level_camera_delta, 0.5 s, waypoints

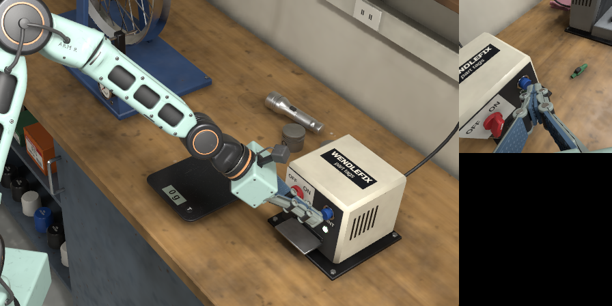R 208 998 1012, 76 65 0, 0 0 -100, 0. Camera 1142, 4 64 76, 100 -5 0

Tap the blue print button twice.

R497503497500500500500
